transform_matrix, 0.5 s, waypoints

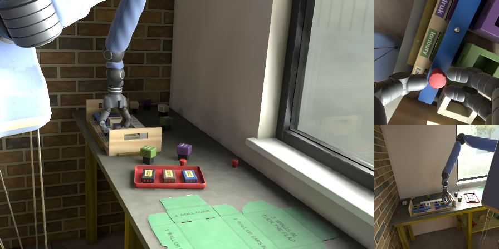R 630 131 933, -1 0 -100, 100 -9 -1, 26, tips 0 -25 158, 15 23 160, -15 23 160. Base. Camera -478 -1319 1518, 71 65 -28, 69 -72 6
matrix: 0.092 0.996 -0.008 0.630 0.996 -0.092 0.002 0.131 0.001 -0.008 -1.000 0.933; gripper: 0.026; thumb: 0.000 -0.025 0.158; index: 0.015 0.023 0.160; middle: -0.015 0.023 0.160
base: 0.000 0.000 0.000

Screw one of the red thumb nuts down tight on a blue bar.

matrix: 0.115 0.993 -0.006 0.631 0.993 -0.115 0.005 0.132 0.005 -0.006 -1.000 0.931; gripper: 0.016; thumb: 0.000 -0.020 0.159; index: 0.015 0.018 0.160; middle: -0.015 0.018 0.160
